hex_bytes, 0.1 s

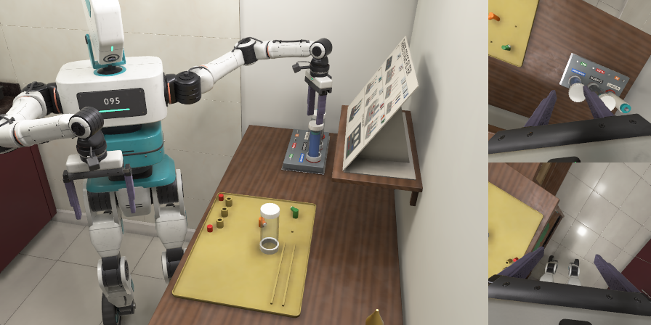R -375 733 947, 0 100 0, -99 0 -17, 128. L 254 749 1524, -1 100 1, -30 -1 95, 69. Base. Camera 985, -1 53 85, 100 1 0

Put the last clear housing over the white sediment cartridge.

8008008008008008000008D172B7D280781571B64E800800800
